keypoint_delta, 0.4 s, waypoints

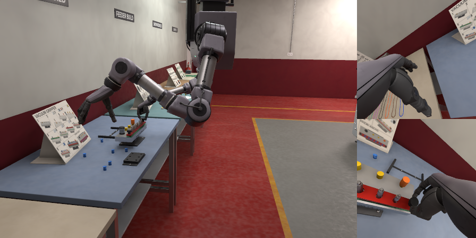R -238 493 1988, 0 100 -1, -90 1 44, 9, tips 14 30 124, 22 64 125, 5 45 63, -12 43 56, -28 39 51. L -303 279 1100, 0 100 0, 100 0 9, 96, tips 15 12 123, 26 -105 124, 5 -106 125, -16 -106 122, -40 -102 103. Base. Camera 615, 0 24 97, 100 -1 0

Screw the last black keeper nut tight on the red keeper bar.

R502500498477500496521500509t504518494i498482493m500500500r500500500l500500500 L500500500i500500500m500500500 B500500500
